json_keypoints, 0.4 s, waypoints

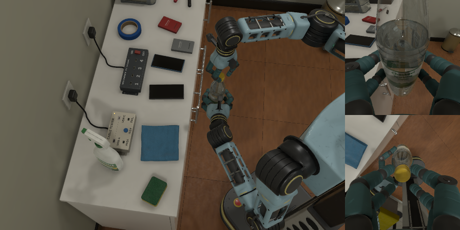R 465 88 282, 0 -1 -100, -3 -100 1, 23, tips 19 -19 131, 19 20 131, -19 20 131, -19 -20 131. L 459 92 128, 73 -57 -38, -62 -79 0, 50, tips 18 33 131, 19 -34 131, -19 -35 131, -19 33 131. Camera 22 589 1314, 36 -23 -90, -58 -81 -2
{"right": {"points": [464.8, 89.3, 401.6, 465.2, 110.2, 281.5, 464.0, 66.7, 281.8], "thumb": [18.6, -19.4, 131.3], "index": [18.6, 20.2, 131.2], "middle": [-18.6, 20.2, 131.2], "ring": [-18.6, -20.2, 131.2]}, "left": {"points": [371.8, 160.7, 173.0, 437.4, 64.5, 127.6, 480.8, 119.6, 127.6], "thumb": [18.5, 32.7, 130.8], "index": [18.6, -33.7, 131.2], "middle": [-18.6, -34.6, 131.1], "ring": [-18.6, 32.8, 131.2]}}

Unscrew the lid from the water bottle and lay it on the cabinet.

{"right": {"points": [464.0, 89.1, 384.0, 464.4, 102.6, 263.9, 463.4, 74.1, 264.1], "thumb": [18.6, -11.3, 131.3], "index": [18.6, 12.4, 131.2], "middle": [-18.6, 12.4, 131.2], "ring": [-18.6, -12.4, 131.2]}, "left": {"points": [371.3, 161.1, 173.8, 441.4, 70.5, 128.5, 475.8, 114.2, 128.5], "thumb": [18.6, 25.8, 129.8], "index": [18.6, -21.0, 129.2], "middle": [-18.6, -21.9, 129.2], "ring": [-18.6, 19.9, 129.2]}}
